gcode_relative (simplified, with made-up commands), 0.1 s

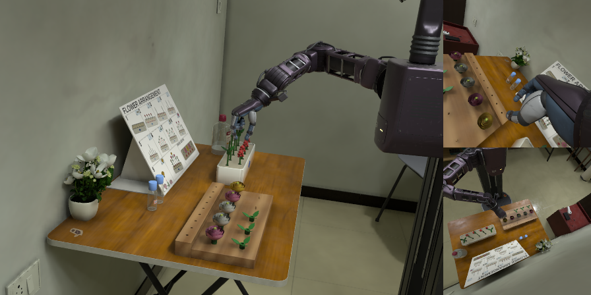R 486 -118 209, 1 15 -99, 93 37 7, 12, tips 13 22 105, 13 56 105, 5 37 62, -9 34 55, -18 33 50. Base. Camera 419 1238 616, 9 -95 -31, -99 -11 7

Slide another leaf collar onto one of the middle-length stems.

G91 G1 X-3.6 Y9.9 Z-4.1 A0.0 B-0.1 C-0.5 S11.5
